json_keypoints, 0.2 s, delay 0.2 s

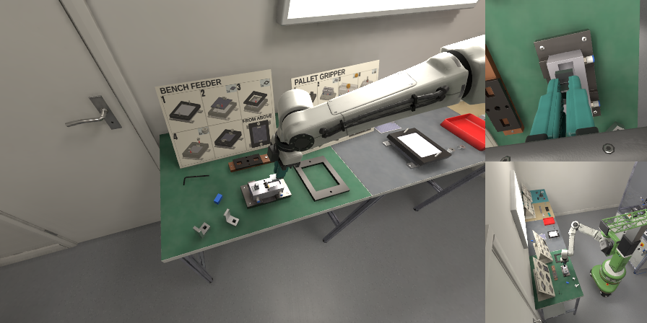R 787 -67 111, 0 0 -100, -99 11 0, 9. Base. Head -22 50. Camera 513 167 574, 59 -23 -77, -37 -93 0
{"arm": {"points": [787.1, -67.1, 230.7, 801.1, -68.9, 110.7, 772.2, -65.7, 110.8]}, "base": [0.0, 0.0, 0.000], "head": [-0.377, 0.881]}

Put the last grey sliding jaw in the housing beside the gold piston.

{"arm": {"points": [787.0, -63.8, 207.8, 797.0, -63.9, 87.8, 776.8, -62.1, 87.8]}, "head": [-0.379, 0.879]}
